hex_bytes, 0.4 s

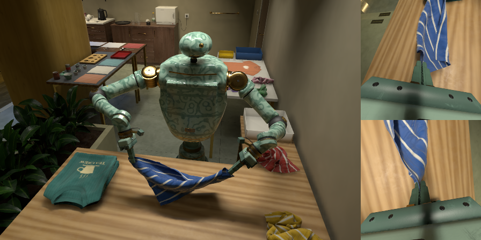R -230 783 929, 23 92 -33, -15 -31 -94, 2. L 229 771 840, -69 71 -15, 15 34 93, 2. Base. Camera 1801, 0 51 86, 100 0 0

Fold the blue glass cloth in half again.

7CC4F991695E77884CFF27D0ADC87F6F5776714FFF800800800
